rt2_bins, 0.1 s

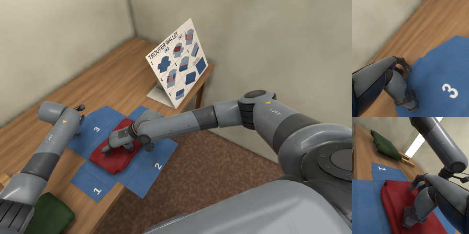R 481 105 32, 5 29 -96, 14 95 29, 29, tips 18 15 108, 27 78 109, 6 44 75, -13 40 66. L 669 279 12, -16 -7 -98, -89 -42 18, 30, tips 17 -15 108, 27 -81 110, 6 -43 75, -13 -41 67. Base. Camera 118 -24 689, 55 -20 -81, -34 -94 0

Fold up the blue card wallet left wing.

0 128 128 128 128 128 128 169 128 128 128 128 128 128 128 128 128 128 128 128 127 128 136 129 130 128 183 128 128 128 127 130 128 128 128 128 128 128 128 128 128 128
